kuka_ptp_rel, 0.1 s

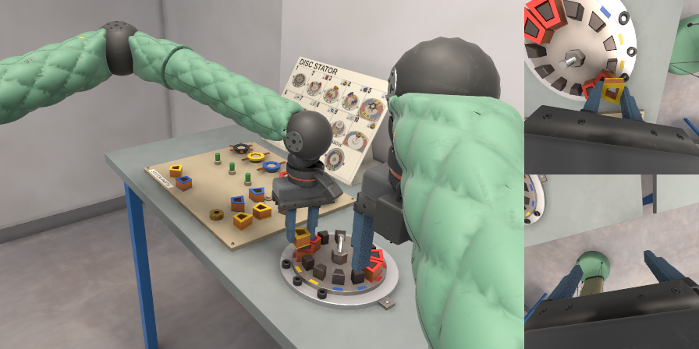R joints 107 76 -85 121 -75 106 -132, 586 -431 1123, 0 0 -100, 0 -100 0, 110. L joints 102 20 -104 97 100 -79 -33, 755 -70 932, 0 1 -100, -95 31 1, 31. Torso joints 586. Camera 244 -657 1437, 52 73 -44, 82 -57 2

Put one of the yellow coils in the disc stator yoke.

R: PTP_REL {A1 0.10, A2 -0.10, A3 0.06, A4 -0.03, A5 0.09, A6 0.12, A7 0.10}
L: PTP_REL {A1 0.12, A2 -0.53, A3 -0.45, A4 -0.04, A5 -0.08, A6 0.68, A7 0.88}
L: GRIP(0.0)
SET_torso({t1 -1.1})
